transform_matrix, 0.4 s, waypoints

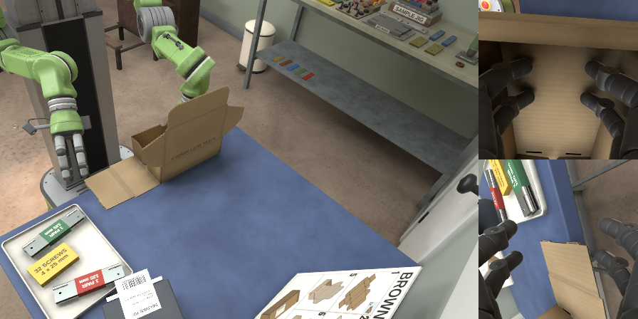R 446 -246 39, 70 -29 -65, -60 25 -76, 80, tips 18 -48 147, 18 48 146, -18 48 147, -18 -48 147. L 508 51 17, -1 0 -100, 100 0 -1, 51, tips 18 34 146, 18 -33 146, -18 -34 146, -18 33 146. Base. Camera 1033 -434 700, -41 58 -71, 71 69 16
right matrix: -0.381 -0.599 0.704 0.446 -0.925 0.246 -0.291 -0.246 0.001 -0.762 -0.648 0.039; gripper: 0.080; thumb: 0.018 -0.048 0.147; index: 0.018 0.048 0.146; middle: -0.018 0.048 0.147; ring: -0.018 -0.048 0.147
left matrix: 0.001 1.000 -0.008 0.508 1.000 -0.001 0.000 0.051 0.000 -0.008 -1.000 0.017; gripper: 0.051; thumb: 0.018 0.034 0.146; index: 0.018 -0.033 0.146; middle: -0.018 -0.034 0.146; ring: -0.018 0.033 0.146
base: 0.000 0.000 0.000

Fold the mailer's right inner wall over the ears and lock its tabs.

right matrix: -0.374 -0.595 0.711 0.446 -0.927 0.241 -0.286 -0.245 -0.001 -0.767 -0.642 0.029
left matrix: -0.002 1.000 -0.013 0.506 1.000 0.002 0.002 0.051 0.002 -0.013 -1.000 0.010; gripper: 0.056; thumb: 0.018 0.036 0.147; index: 0.018 -0.036 0.147; middle: -0.018 -0.035 0.147; ring: -0.018 0.037 0.148
